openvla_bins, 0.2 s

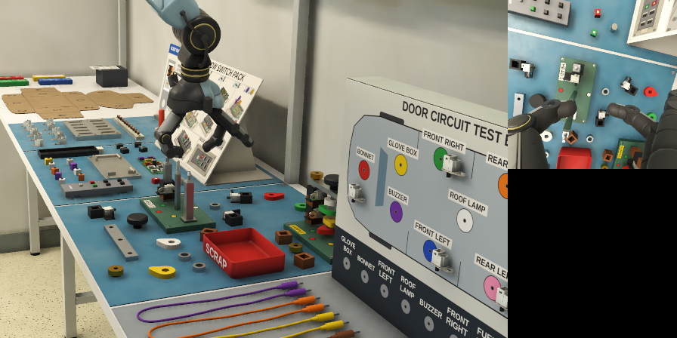R -134 -37 1605, -6 88 47, 84 -21 50, 48, tips 0 -37 158, 30 125 157, 0 34 160, -30 125 157. Base. Camera 564, 4 -96 -28

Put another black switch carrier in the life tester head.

154 138 112 141 110 132 81 128 128 128 128 128 128 128 128 128 128 128 128 128 128 128
